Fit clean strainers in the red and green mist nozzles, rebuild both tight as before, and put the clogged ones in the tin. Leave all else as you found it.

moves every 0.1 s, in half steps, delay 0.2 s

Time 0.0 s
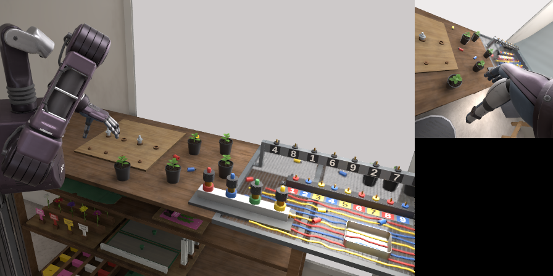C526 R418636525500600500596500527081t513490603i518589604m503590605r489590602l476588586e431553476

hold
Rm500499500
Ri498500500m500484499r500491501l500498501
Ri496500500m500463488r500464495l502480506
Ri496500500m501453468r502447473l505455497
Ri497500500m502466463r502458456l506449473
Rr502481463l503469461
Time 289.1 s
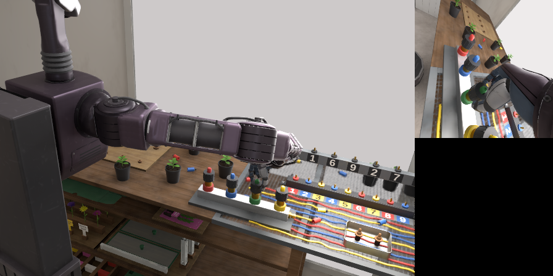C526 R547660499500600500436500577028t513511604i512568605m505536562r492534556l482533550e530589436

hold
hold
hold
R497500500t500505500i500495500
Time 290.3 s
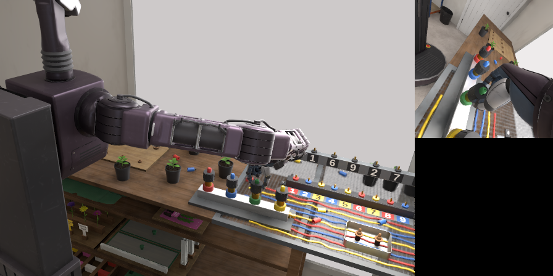C526 R547660499500600500423500564021t512515605i513561605m506536562r492534555l482533550e530594437

R497500497499596499500t502515497e489478425
R497498497500596500500t502516496i502484496m500500497r500500498l501500498
R496498499500586500500t503515497r500500498
R497500500501576499500m500500497r500500498l500500498
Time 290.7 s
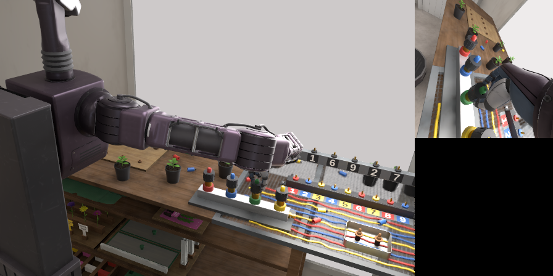C526 R547661499500600499465501594018t511518604i513561605m506536559r492534553l482533548e528590424

R497498500501572499500
R496498499500568500500m500500497r500500498l500500498
R494500500500568500500
R494500500500574500500
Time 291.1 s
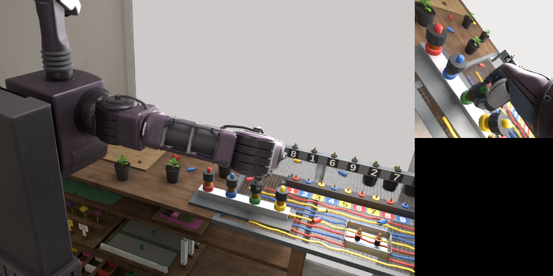C526 R547660499500600500518500598018t512518604i513561605m506536556r492533551l482533546e526589418

R496498501499586499500t504515497m500501499r500501498l500501499
R499498501499596499500
R499498501500606497500
R499498501500608497500
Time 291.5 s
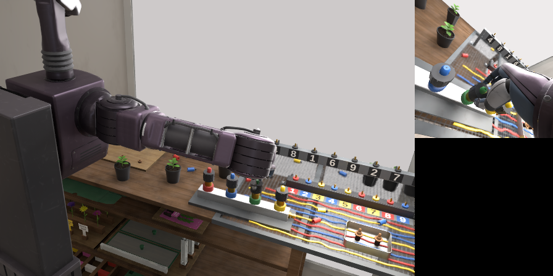C526 R547661499499600500567501574018t511518604i513561605m506537554r492534548l482534544e527590420

R497498503500590497500e513508566
R497498503499572499500t504515497m500501499r500501499l500501499
R494500503497560500500e510472566
R494502503499564501500
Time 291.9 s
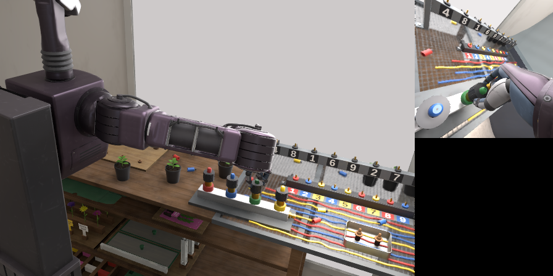C526 R547661499500600501599500516019t512518604i513561605m506537553r492534548l482534544e530592432

R497500503497584500500
R499498501497604500500
R501496501496614499500t504512497r499501500
R501498501496608499500e471464606
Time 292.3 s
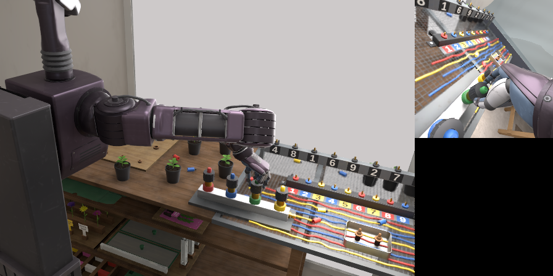C526 R547661499499600501594501465018t513519604i513562605m506538552r492535547l482535543e530579453

R500496503499566499500
R499496501500526500500
hold
hold
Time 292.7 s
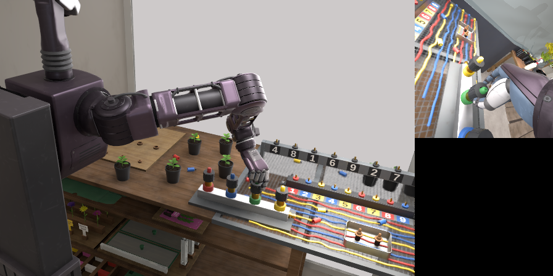C526 R547661499500600501557500418019t513518604i513562605m506538552r491536547l482535543e526575466

Rt502514497i502485496
Rt501507499i501492499
R499498501499498499500t500499500i500501500
R499498501499494499500t500497500i500502500
R499498501500488500500t500496500i500504500e499492501
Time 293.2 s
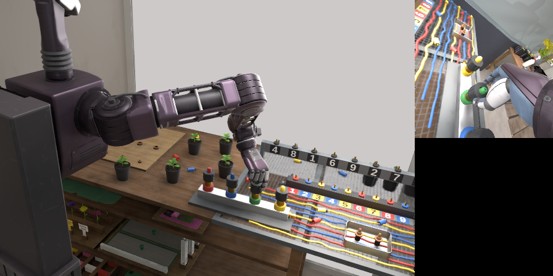C526 R547661499500600501557500418020t513518604i513562605m506538552r491536547l482535543e526575467

R499498501500468500500t500494500i500505500m500499503r500500501l500499502
R499498499500444500500t500496500m500498506r501497503l501498503
R497498497500418500500i500502500m500498506r500498505l501498505
R497498497500400500500m500500505r500499503l500500503
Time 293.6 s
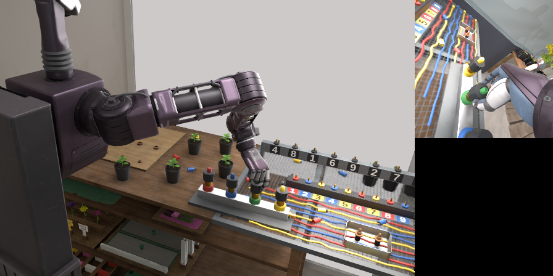C526 R547661500500600500570500428027t513512604i512567606m506537554r491536548l481535544e527572465

R496500499500390500500m500500504r500500502l500500503e522526389
R496500501501386501500r500500502l500499502e517548365
R497500500501386501500m500500502l501499502e506560357
R499498499501388499500r500500502e493558367
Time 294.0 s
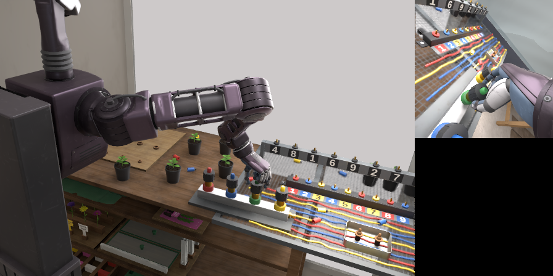C526 R547661500499600500600501501028t513511604i512568606m506536561r492534552l482533549e530577444

R500498497501392499500r500500502
R499498499501396499500
R500498500500408500500
R501498501501424501500
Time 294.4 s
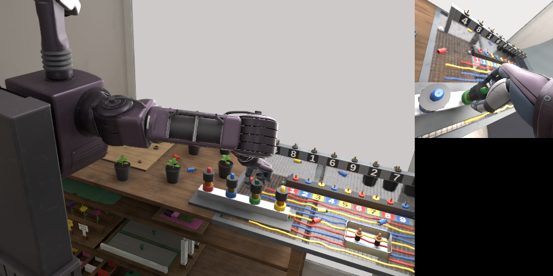C526 R547661499500600499576501565028t513511604i512568606m506536562r492534555l482532550e528585423

R501500501501432501500
R500500500501434499500
R500498500501436499500
R499498501500436500500
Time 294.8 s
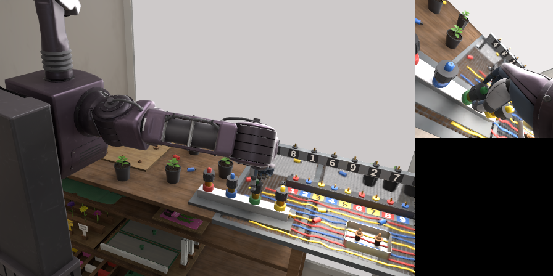C526 R547661499499600499532501595028t513511604i512568606m506536562r492534555l482532550e527584421

R497498503500434500500
R496498501500422500500
R496498501500406500500
R494498503501392501500
